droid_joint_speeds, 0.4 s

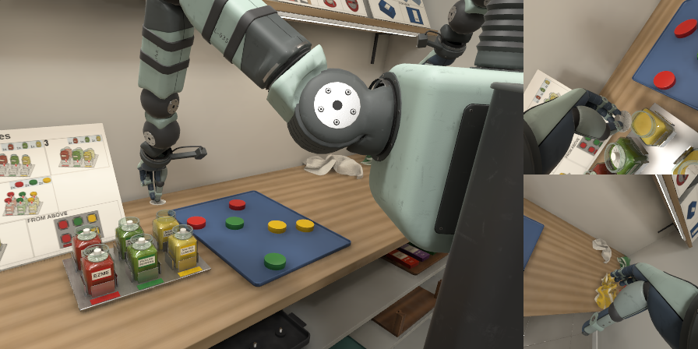R joints 153 25 62 115 66 -15 -3, 462 -103 396, 0 0 -100, 100 0 0, 81, tips 13 -10 103, 18 89 104, 3 90 105, -11 90 102. L joints 158 44 -41 117 -5 15 -32, 377 521 136, -1 0 -100, -88 -47 1, 3, tips 12 -31 104, 20 -49 106, 5 -42 104, -9 -36 47. Torso joints 771. Base. Camera -428 333 485, 94 -6 -33, -4 -100 7

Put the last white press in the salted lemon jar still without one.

[0.00, 0.00, 0.00, 0.00, 0.00, 0.00, 0.00, 0.00, 0.000, 0.000, 0.000, 0.000, 0.000, 0.000, 0.000, 0.000, 0.000, 0.000, 0.000, 0.000, 0.00, -0.01, 0.00, 0.01, 0.00, 0.01, 0.00, 1.00, 0.000, 0.000, 0.000, 0.000, 0.000, 0.000, 0.000, 0.000, 0.000, 0.000, 0.000, 0.000, 0.000, 0.000, 0.000, 0.000]
